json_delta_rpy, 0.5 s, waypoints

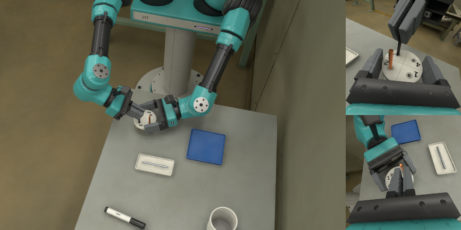R 834 -16 105, 0 87 -49, 100 -1 0, 5. L 812 2 54, 40 -90 -18, -91 -41 0, 79. Camera 1530 181 1111, -58 -7 -81, -20 98 6

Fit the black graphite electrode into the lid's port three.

{"right": {"position": {"x": -0.1, "y": 0.0, "z": -7.7}, "rotation": {"roll": 0.0, "pitch": -0.1, "yaw": 0.0}, "grip": 0.17}, "left": {"position": {"x": 0.2, "y": 0.1, "z": 0.0}, "grip": 0.78}}
